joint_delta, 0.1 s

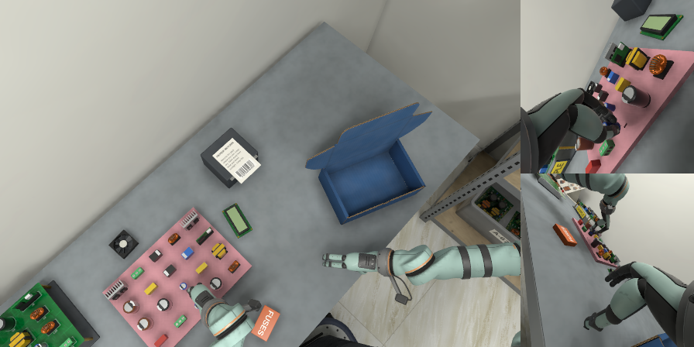R joints 20 72 -53 130 28 -25 40, 352 -162 58, 23 26 -94, 60 72 34, 67, tips 12 -1 105, 18 79 105, 4 79 105. L joints 27 24 -33 114 43 -131 93, 450 181 62, -4 23 -97, -98 -21 -1, 7, tips 12 -28 104, 17 -43 104, 4 -51 106. Torso joints 291. Base. Camera 346 69 1096, 29 -16 -94, -50 -86 0

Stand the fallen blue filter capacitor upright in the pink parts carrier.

R500500500500500500500501t500501500m500499500 L524481488455496465487493t499495499i500500500m500504498 B500500500
